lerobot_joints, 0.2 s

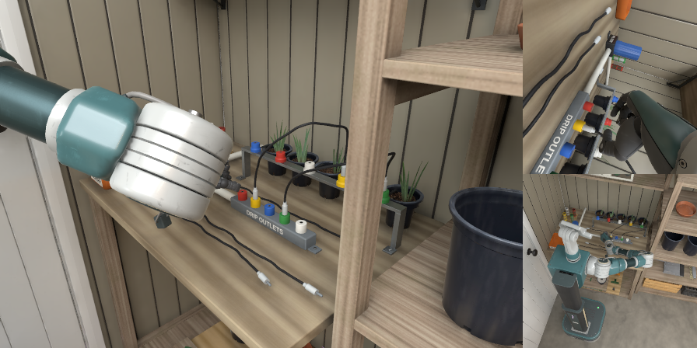R joints 62 51 -104 112 -30 -41 31, 563 -87 104, 88 -19 -42, 23 97 2, 15, tips 17 26 106, 17 68 108, 7 44 74, -10 40 66, -22 40 59. Torso joints 749. Base. Camera 113 -748 480, 57 71 -41, 78 -63 -2
{"j1.pos": 62.1, "j2.pos": 50.8, "j3.pos": -103.6, "j4.pos": 112.5, "j5.pos": -30.3, "j6.pos": -41.0, "j7.pos": 31.5, "grip.pos": 15, "thumb_x.pos": 17.0, "thumb_y.pos": 26.0, "thumb_z.pos": 106.2, "index_x.pos": 17.1, "index_y.pos": 67.9, "index_z.pos": 107.9, "middle_x.pos": 6.5, "middle_y.pos": 43.5, "middle_z.pos": 74.1, "ring_x.pos": -9.9, "ring_y.pos": 40.0, "ring_z.pos": 65.7, "little_x.pos": -21.5, "little_y.pos": 39.7, "little_z.pos": 58.7, "t1.pos": 749.3, "forward.pos": 0.0, "left.pos": 0.0, "turn_left.pos": 0.0}

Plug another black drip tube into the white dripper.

{"j1.pos": 65.9, "j2.pos": 45.3, "j3.pos": -103.5, "j4.pos": 117.0, "j5.pos": -9.9, "j6.pos": -53.1, "j7.pos": 26.7, "grip.pos": 15, "thumb_x.pos": 16.9, "thumb_y.pos": 25.7, "thumb_z.pos": 106.3, "index_x.pos": 17.1, "index_y.pos": 67.8, "index_z.pos": 107.8, "middle_x.pos": 6.5, "middle_y.pos": 43.9, "middle_z.pos": 73.8, "ring_x.pos": -9.9, "ring_y.pos": 40.0, "ring_z.pos": 65.8, "little_x.pos": -21.4, "little_y.pos": 39.2, "little_z.pos": 59.5, "t1.pos": 749.3, "forward.pos": 0.0, "left.pos": 0.1, "turn_left.pos": 0.0}
